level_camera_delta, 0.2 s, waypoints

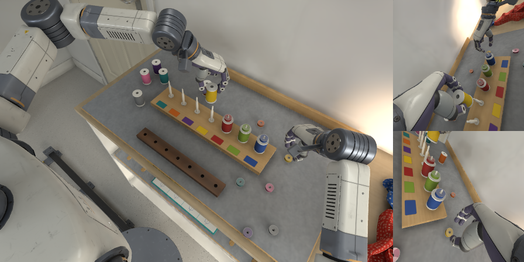R 286 609 343, 0 100 0, -11 0 99, 33, tips 15 23 124, 23 71 125, 6 71 126, -10 40 66, -22 39 59. L 37 496 499, 0 100 -1, -98 0 -19, 28, tips 15 -25 124, 23 -69 125, 7 -68 125, -10 -42 56, -22 -41 51. Camera 672, -1 82 57, 100 2 0

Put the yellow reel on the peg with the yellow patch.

R502518500501500500501t500499500i500500500m500500500r500500500l500500500 L505508487500500500486t500489497i500505499m500506498r499499499l500499499
